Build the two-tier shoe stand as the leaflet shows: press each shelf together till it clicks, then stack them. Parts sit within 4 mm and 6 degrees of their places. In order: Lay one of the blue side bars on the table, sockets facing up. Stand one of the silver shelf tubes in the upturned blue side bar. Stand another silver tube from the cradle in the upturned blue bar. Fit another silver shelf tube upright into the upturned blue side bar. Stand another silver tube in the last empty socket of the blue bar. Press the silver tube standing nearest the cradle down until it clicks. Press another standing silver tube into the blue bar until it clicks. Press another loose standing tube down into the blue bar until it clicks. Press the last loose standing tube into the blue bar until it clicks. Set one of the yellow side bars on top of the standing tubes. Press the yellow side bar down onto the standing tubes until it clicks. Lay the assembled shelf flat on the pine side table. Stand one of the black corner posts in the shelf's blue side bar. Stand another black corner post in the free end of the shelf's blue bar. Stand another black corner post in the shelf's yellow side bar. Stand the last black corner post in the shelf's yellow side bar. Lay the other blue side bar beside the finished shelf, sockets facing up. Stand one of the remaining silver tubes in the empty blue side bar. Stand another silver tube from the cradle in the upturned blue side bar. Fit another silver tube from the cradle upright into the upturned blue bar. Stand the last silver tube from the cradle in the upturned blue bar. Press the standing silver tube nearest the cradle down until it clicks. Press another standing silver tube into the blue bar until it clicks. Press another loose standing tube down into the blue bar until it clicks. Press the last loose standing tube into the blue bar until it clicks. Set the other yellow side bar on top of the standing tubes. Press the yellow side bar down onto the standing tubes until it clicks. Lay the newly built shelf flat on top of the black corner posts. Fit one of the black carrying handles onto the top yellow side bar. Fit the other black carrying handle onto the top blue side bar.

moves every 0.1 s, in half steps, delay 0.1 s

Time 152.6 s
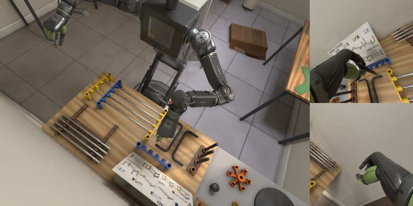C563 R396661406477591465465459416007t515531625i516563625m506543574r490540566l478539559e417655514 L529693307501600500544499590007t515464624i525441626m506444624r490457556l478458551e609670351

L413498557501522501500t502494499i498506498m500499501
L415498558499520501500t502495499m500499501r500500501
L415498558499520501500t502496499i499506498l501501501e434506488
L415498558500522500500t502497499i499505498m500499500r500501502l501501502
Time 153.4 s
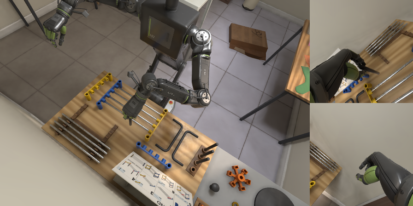C563 R396661406477591465465459416007t515531625i516563625m506543574r490540566l478539559e417656514 L490693331501600500570499572010t515466624i524440626m506442624r490459559l478460553e579674347

L416498557499520501500r500499499l500499499
L416498557500518500500t502493498m500502500
L415498555500516500500t502491498i498507498m500502500r499499498l500499498e420488517
L415498555500516503500t502490497m500503499r499499498e422486522
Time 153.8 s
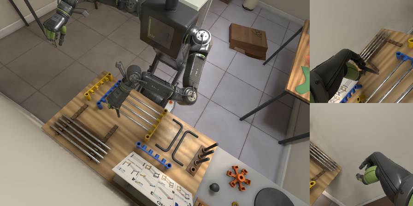C563 R396661406478591465465459416007t515531625i516563625m506543574r490540566l478539559e417656514 L470693344501600500579499561009t515465624i524441625m506443624r490458558l478459553e562674349

L416496557500514503500i498508497e423488526
L418498558500514500500t502491497i499507497r500500499
L416496557500514500500t502493498i499507498m500501500r500500499
L418496555500514503500i499506498
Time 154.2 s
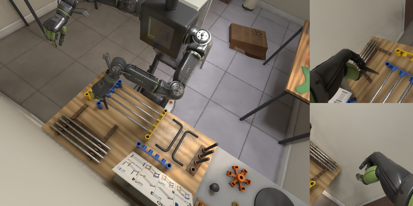C563 R396661406478591465465459416007t515531625i516563625m506543574r490540566l478539559e417656514 L451693356502600500585498552008t515465624i524441625m507443624r490457557l478459552e545671355

L426500550500512503500t502492498i498508498e439474535
L451510535499508501500t502493498i498507498e460470521
L475516518499504501500e480476508
L494512505t502494499i499506498r500500501
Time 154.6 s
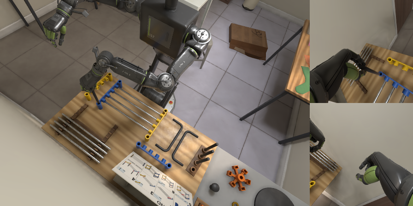C563 R396661406478591465465459416007t515531625i516563625m506543574r490540566l478539559e417655514 L437695365501600500589499545008t515465624i524441626m507443624r490457556l478459551e532666362

Lt501496499i499504498m500499500r500501502l501500501
L503498500r500501502l501501502
Lt501496499i499504499r500501502l501501503
Lt501497499r500501502l501502501
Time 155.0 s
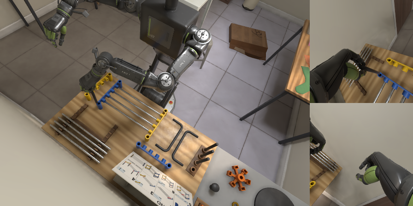C563 R396661406478591465465459416007t515531625i516563625m506543574r490540566l478539559e417656514 L436696365501600500589500545009t515466625i524440625m507442624r490458558l478459553e531665362

hold
Ll501502500
Lt501496499
hold
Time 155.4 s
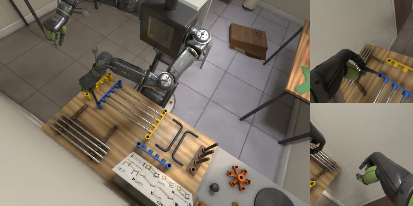C563 R396661406478591465465459416007t515531625i516563625m506543574r490540566l478539559e417656514 L436696365501600500589500545010t515466624i524441626m507442624r490459560l479462554e531665362

hold
hold
hold
hold
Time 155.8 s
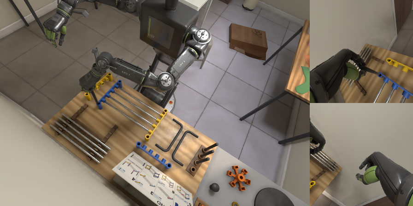C563 R396661406478591465465459416007t515531625i516563625m506543574r490540566l478539559e417656514 L436696365501600500589500545010t515466624i524441626m507442624r490459560l479462554e531665362

hold
hold
hold
L507496499
hold
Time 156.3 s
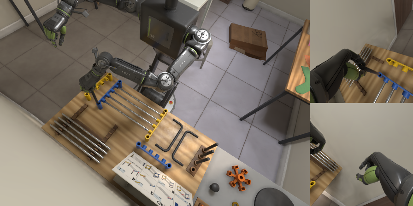C563 R396661406478591465465459416007t515531625i516563625m506543574r490540566l478539559e417656514 L436696365501600500589500545010t515466624i524441626m507442624r490459560l479462554e531665362

hold
hold
L504506504501502501500
L505516509
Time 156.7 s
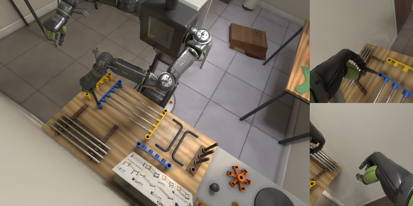C563 R396661406478591465465459416007t515531625i516563625m506543574r490540566l478539559e417656514 L436696365501600500589500545010t515466624i524441626m507442624r490459560l479462554e532665361

L507522507
L506520503
L503522500
L503524500
